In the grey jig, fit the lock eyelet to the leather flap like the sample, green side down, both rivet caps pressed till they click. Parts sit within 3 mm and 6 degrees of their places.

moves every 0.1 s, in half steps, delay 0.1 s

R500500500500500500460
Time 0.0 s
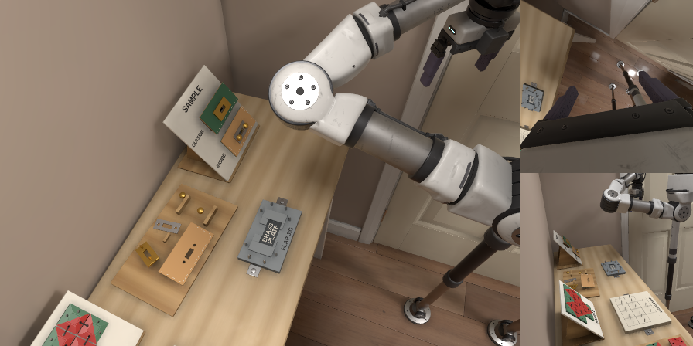C554 R584626391496600507595501530110e508600354

R497500499500500500460
R495502498500498500460e495486482
R482504492501492502500e487476459
R465506485503486501465e479474432
R444510476504480500500e474468393
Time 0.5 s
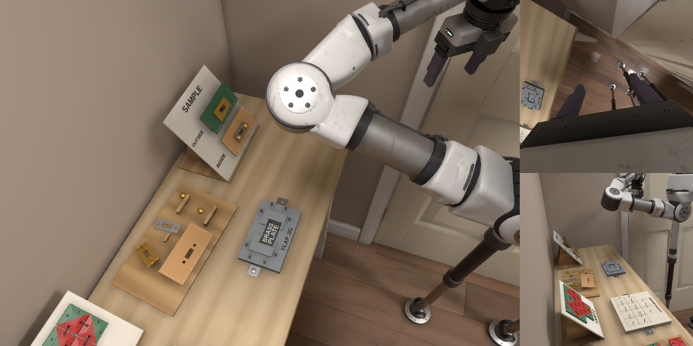C554 R581626390495600508594502534073e507597350

R424514469505474502500e476464363
R413516461506468503500e482482357
R406518458506466503500e493490353
R403520459505466504500e499506364
R403518459505464504500e504524382
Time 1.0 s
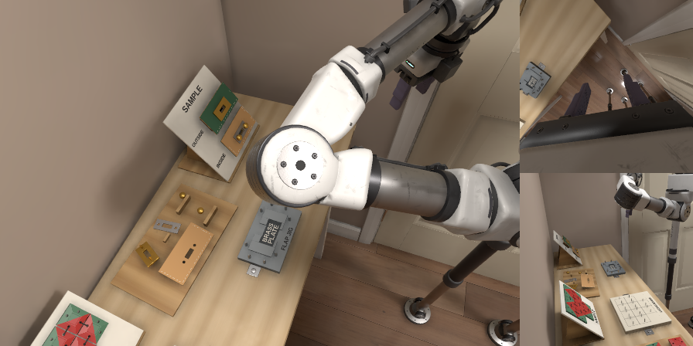C554 R559631380491599511581501558060e502591315

R404518457506464506500e517514381
R404518457506464506500e529500382
R404518457504464507500e530508395
R403520459504464507500e527522415
R403520459504466507500e527526428
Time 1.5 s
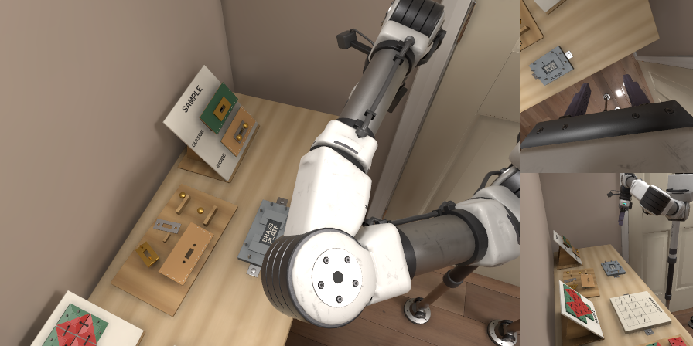C554 R533636369482598511557501582060e507595284

R405518459504466507500e527524437
R405518459504464507500e527522444
R403518459502464508500e525514454
R403518459502464508500
R405518459502464508500
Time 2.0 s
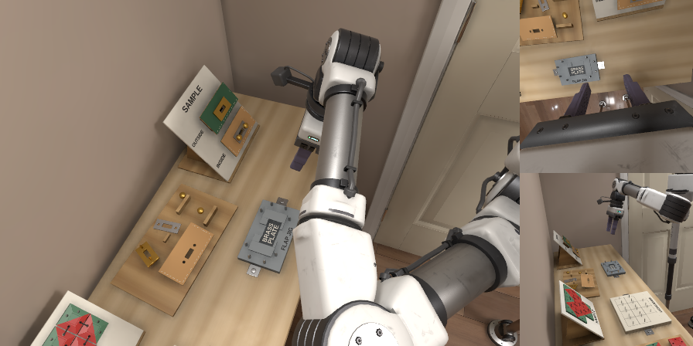C554 R507641358474596507528501596060e514601267

R405518459500466509500
R403518459500466509500
R404518461500464509500e508500489
R404518461500464509500
R406518460499464507500
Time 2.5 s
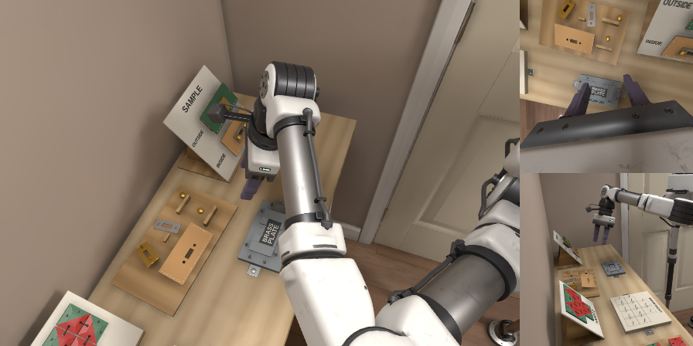C554 R481646347466594498495501600060e518605261

R404518461499466507500
R404518461498466508500
R404518461498464508500e488498516
R404518461498464508500
R404516461496466509500
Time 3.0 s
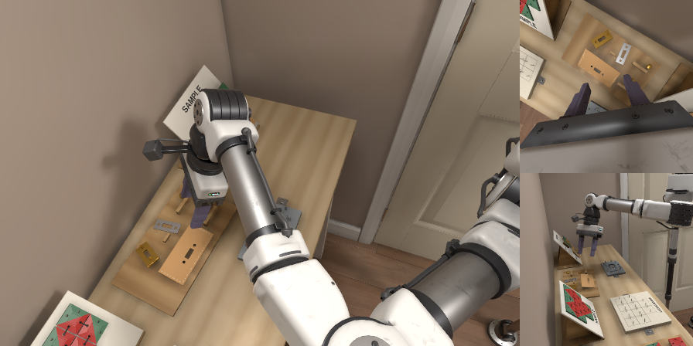C554 R458651337464592486466501594060e516606263

R407518464496466509500
R411518466498468508500
R424522473497472506500
R441528480498478505500
R463534491497488504500e488510520
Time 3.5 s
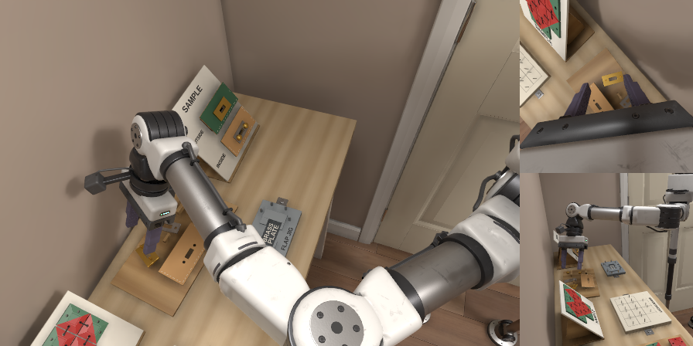C554 R433657326465589471437501578060e510608271

R482534496499494503500
R494532501
R499528503
R499518503
R498508501
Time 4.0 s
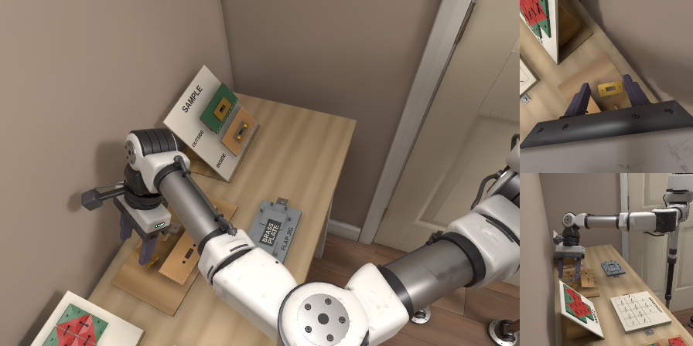C554 R429665325465589469434500575060e508612274

R500504500
R501502502
hold
hold
hold
R500502500499500498500
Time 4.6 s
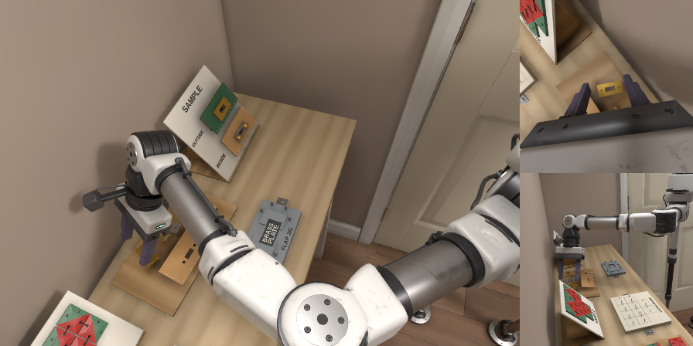C554 R429666325465588469434500575060e508613274

R501504502497500495500
R501508506494500489500
R501512506491500484500
R501518506491498484500
R503522505493498488500
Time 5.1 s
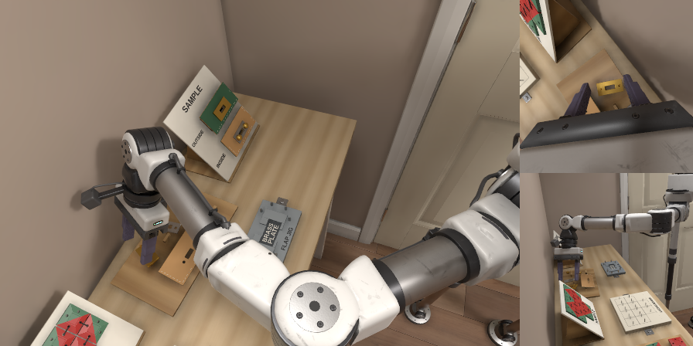C554 R429668326471590466434508575060e506613278

R502522504496500493500
R500520500
R500516500
R500510500
R500506500
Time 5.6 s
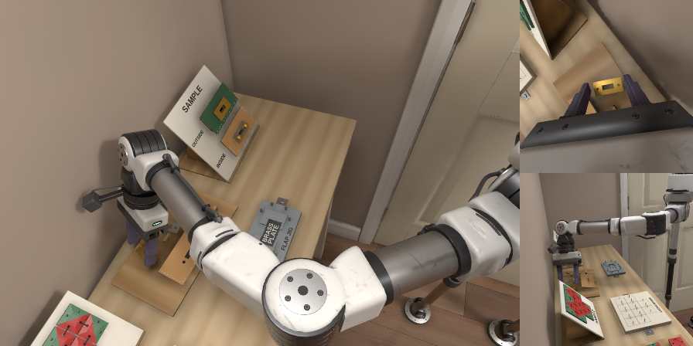C554 R430673327477590463434514574060e504616282

hold
hold
R500500500500500500479
hold
hold
hold
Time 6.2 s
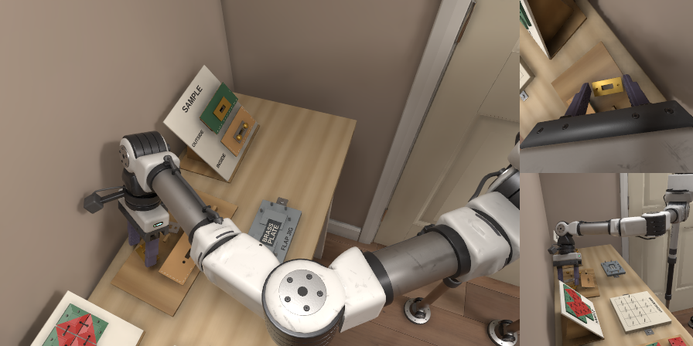C554 R430674327477590463434514574052e504616282

hold
hold
R500500500500500500495
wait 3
R500496500
R500488500
R504480500500502500500
R514476501501508502500e506482485
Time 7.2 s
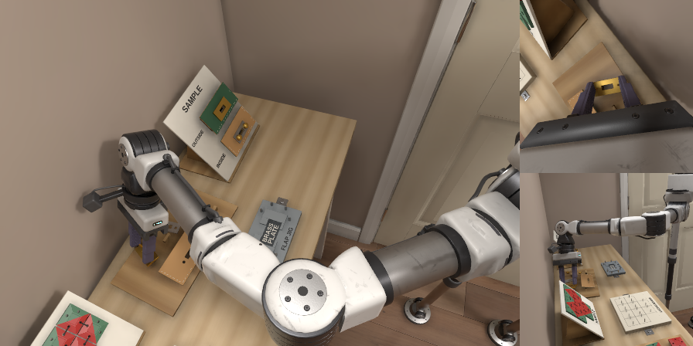C554 R430673327477590463435514574043e504616282

R525476505501512502500e512478475
R541480508502520504500
R556486511504528503500
R566490512504534503500
R571492514505536504500
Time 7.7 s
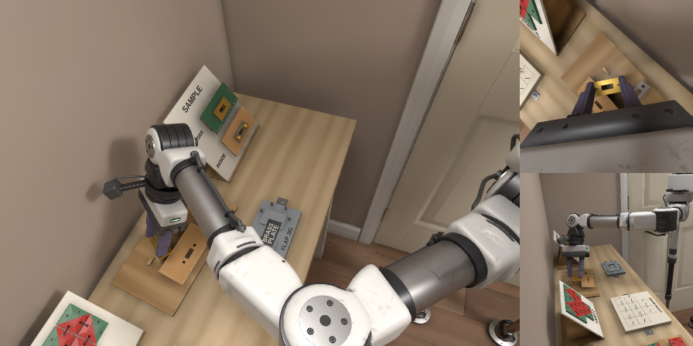C554 R438668328469590468446511584043e509612273

R573496513505536504500
R573498513505536504500e539494447
R574498514505536504500
R573498513504538503500
R573500513505538502500
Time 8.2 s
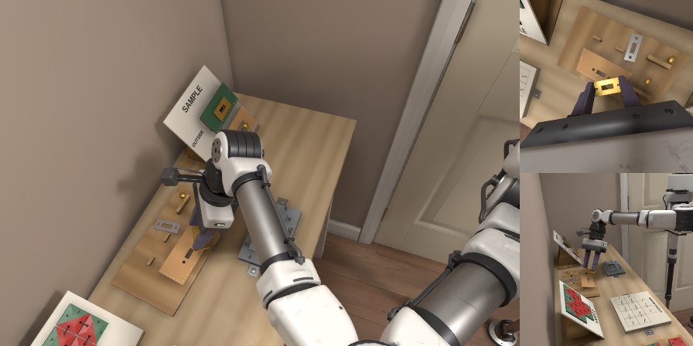C554 R458666332457589484477506597043e519611258

R573500513505536502500
R574500514506536503500
R573502513505536502500
R571504514505536502500
R568504513507536501500
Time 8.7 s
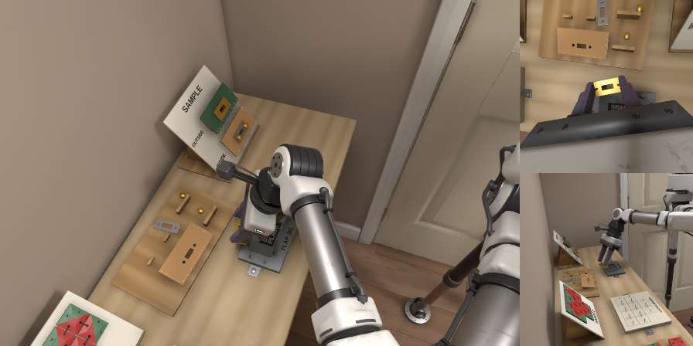C554 R480666335452588506514501599043e531614246

R559508511507530501500
R548514508504524500500
R531518506502516499500
R517516502502508499500
R507510501
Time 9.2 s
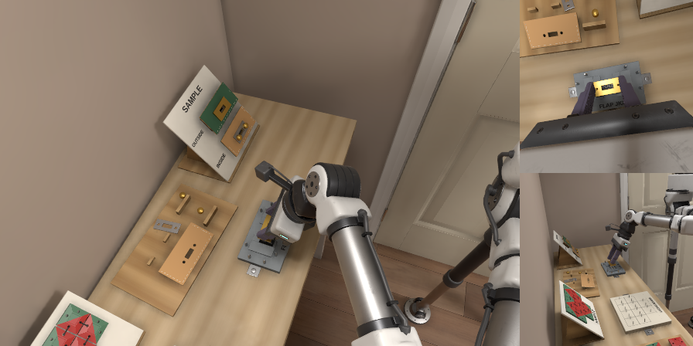C554 R492669338455587521536496593043e542618238

R502506499500502500500
hold
hold
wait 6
R500502500502500499500
R500504500503498496500
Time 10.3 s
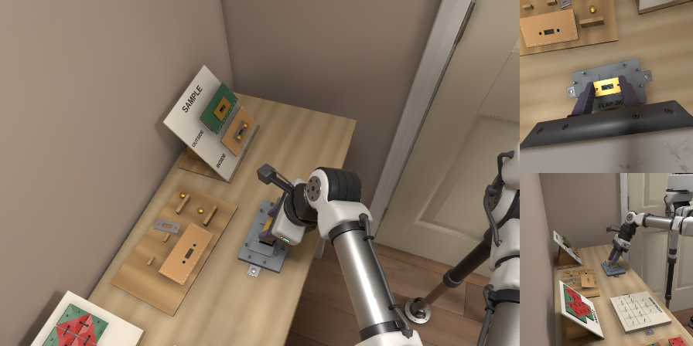C554 R493670338455587522537496593043e543620238

R500506500
R500506500501500497500
R500508500
R500508500
R500508500
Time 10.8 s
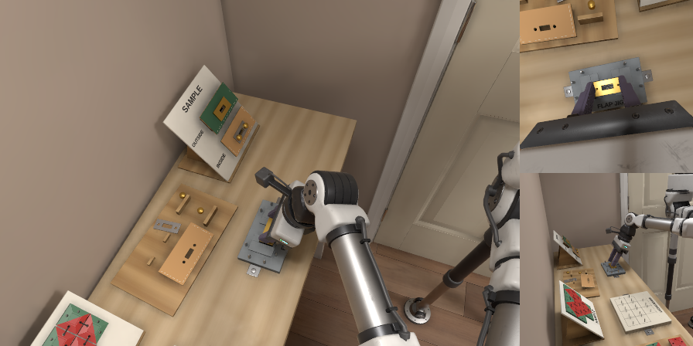C554 R493672338457587523537494593043e543621237

R500508500
R500508500
hold
R500504500
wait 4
R500502500
R500498500
R500494500
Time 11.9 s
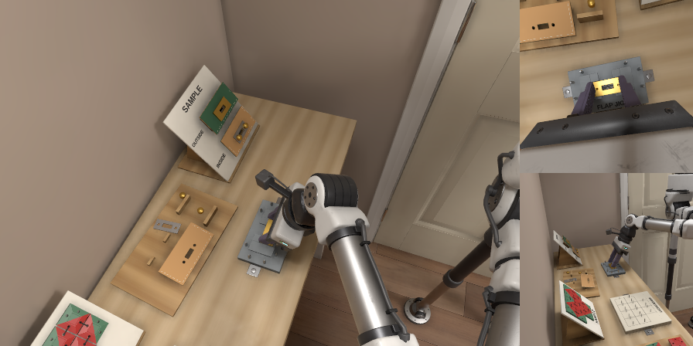C554 R493673338457587523537494593043e543622237

R500492500
R500490500
hold
R500496500
hold
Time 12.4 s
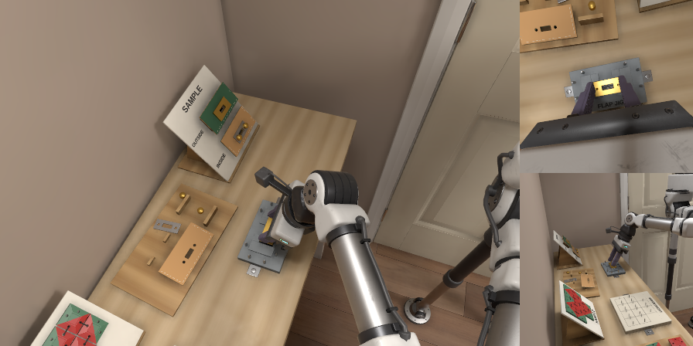C554 R493672338457587523537494593043e543621237

hold
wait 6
R500500500498500501500
R498502501494500501500
R498504501492500502500
R500508500
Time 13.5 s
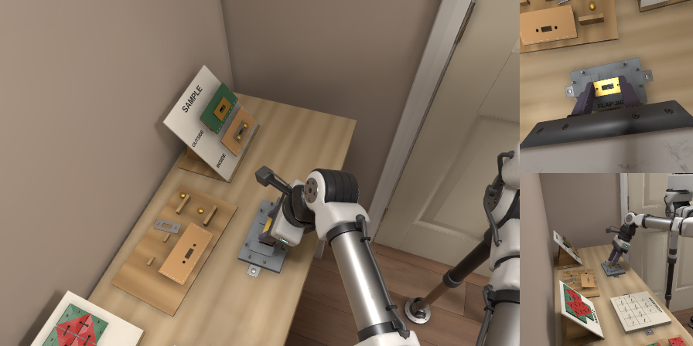C554 R493672338457588521537496593043e542620238

R502510499498500501500
R500508500
R501506502
R500504500
R500502500
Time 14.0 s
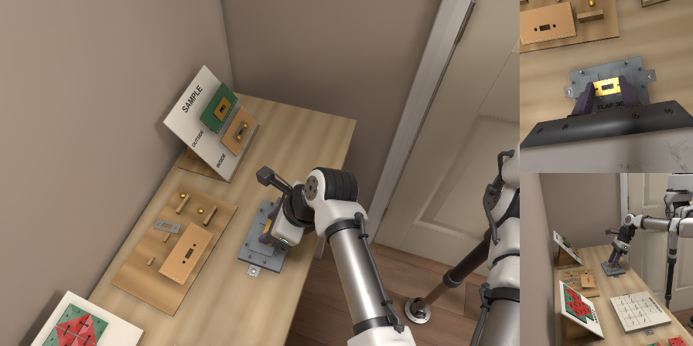C554 R493674338456588519537499593043e540620239

hold
hold
hold
R500504500500500500512
hold
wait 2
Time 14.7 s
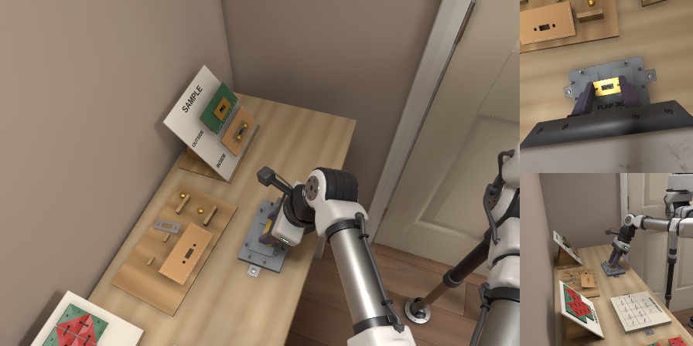C554 R493674338455588518537499593043e540620239

hold
hold
R500498500
R500496500
R500492500
R498486501500498500500
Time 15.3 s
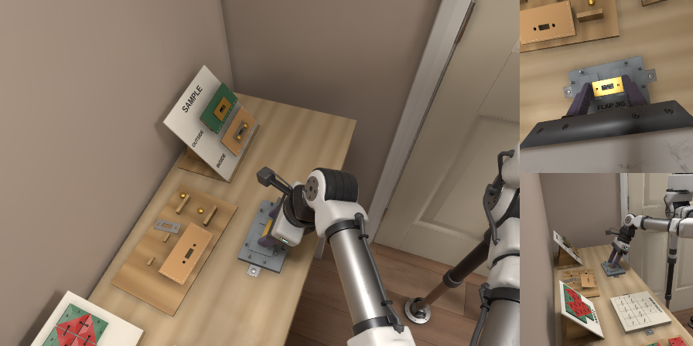C554 R493674338456588519537499593055e540620239

R493482499502494499500
R485480497503488501500
R475480495502482504513
R466484496504474503500e477490517
R459490492505468504500e476492518
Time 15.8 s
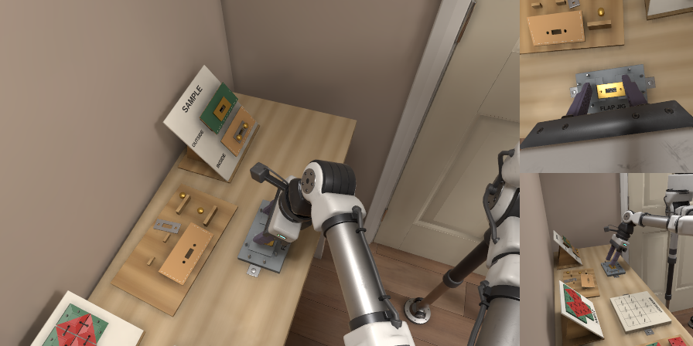C554 R490669337453587516529498596055e539618240

R457492492506466506500
R457494492504464507500
R457494492503464505500
R459496492503464505500
R461496491504464507500
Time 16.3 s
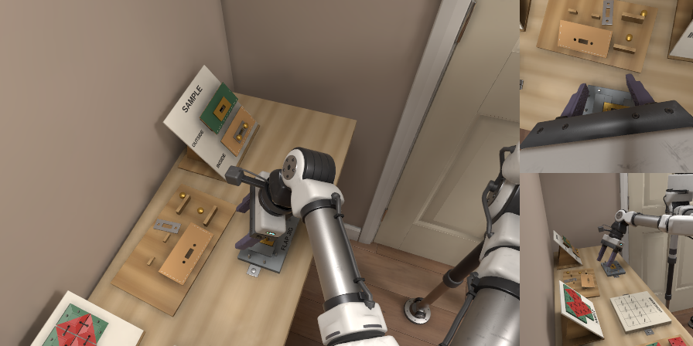C554 R478667335447585503497495600068e531618245

R463496491502466508500
R463496491501466506500
R463496491501464506500
R466496491502464508500
R467498490502464508500
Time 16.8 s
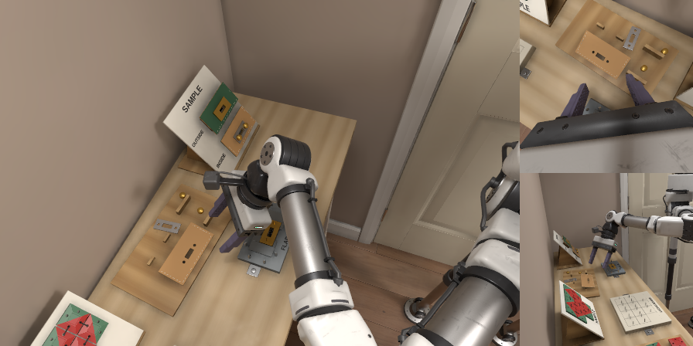C554 R468666333444581487465491593068e523618253

R469498489501464506500
R469500489499464507500e473488530
R472500490499466507500e473468538
R474498489498466505500e474458539
R474498489499464507500e475458541
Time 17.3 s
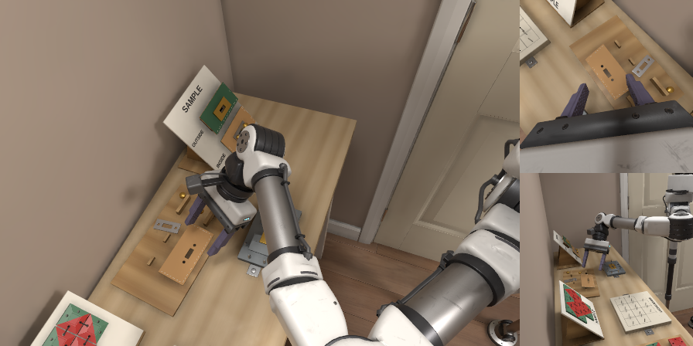C554 R459666330446578468437488577068e516616262

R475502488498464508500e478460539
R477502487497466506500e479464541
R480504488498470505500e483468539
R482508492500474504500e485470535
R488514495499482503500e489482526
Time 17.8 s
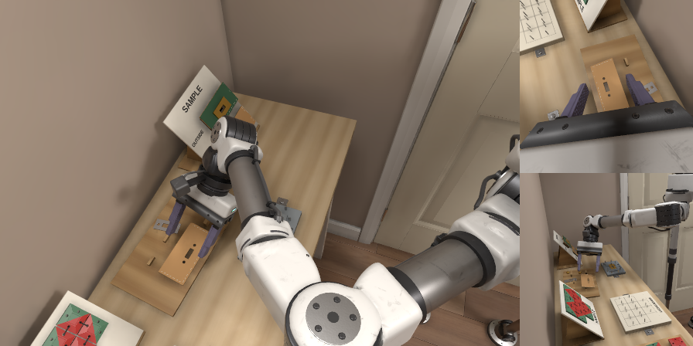C554 R453666327455574451417484553068e510606272

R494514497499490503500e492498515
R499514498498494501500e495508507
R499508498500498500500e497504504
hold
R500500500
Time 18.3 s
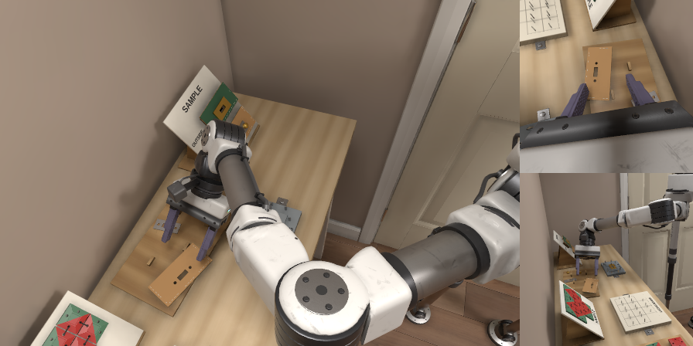C554 R451670326459573446412483545068e508605276

hold
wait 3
R499498498
R499496494500504500500
R496492484498510501500
R495488473498516501500
